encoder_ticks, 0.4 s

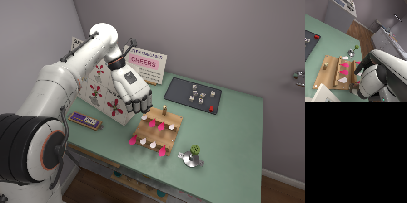R joints -15 24 81 -72 125 87, 589 27 1044, 0 0 -100, -40 -91 0, 20, tips 21 38 176, 22 96 178, 9 62 105, -14 57 94, -31 56 84. Torso joints 470. Base. Camera 194 -188 1634, 58 23 -78, 37 -93 0
1873,2316,2965,1234,3466,3033,20,21,38,176,22,96,178,9,62,105,-14,57,94,-31,56,84,470,0,0,2048

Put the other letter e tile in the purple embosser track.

1928,2290,3014,1267,3238,2957,19,21,37,176,21,95,178,9,62,106,-14,57,94,-30,56,84,470,0,0,2048
